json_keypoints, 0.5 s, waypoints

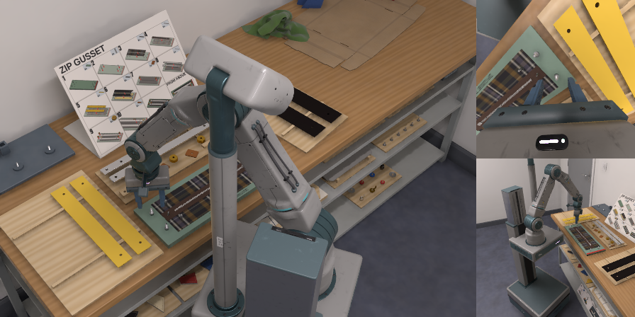R 138 445 69, 0 1 -100, -44 90 0, 49. Base. Camera -816 -141 1379, 65 23 -72, 34 -94 0
{"arm": {"points": [137.0, 443.8, 189.1, 152.6, 413.6, 68.9, 122.5, 475.7, 69.2]}, "base": [0.0, 0.0, 0.000]}

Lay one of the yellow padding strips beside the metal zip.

{"arm": {"points": [75.0, 502.0, 187.1, 106.0, 486.7, 67.1, 45.0, 519.1, 67.1]}}
